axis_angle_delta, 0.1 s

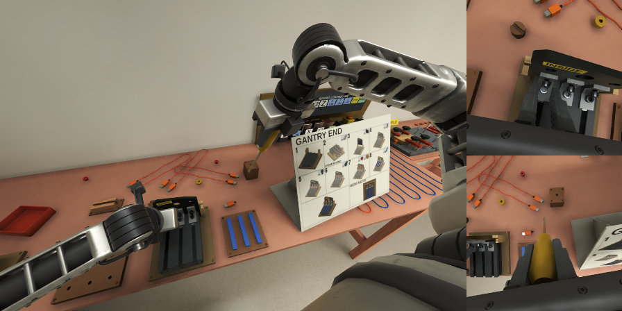R 386 -250 309, 37 0 -93, 0 -100 0, 25. L 412 60 85, 49 -9 -87, -18 -98 0, 18. Base. Camera 118 -35 537, 70 -31 -64, -41 -91 0

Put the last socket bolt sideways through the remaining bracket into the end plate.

right position: 0.0 0.0 0.0; gripper: 1.5
left position: -0.8 1.0 2.4; rotation: 0.22 0.71 0.67 0.3
base: 0.0 0.0 0.0
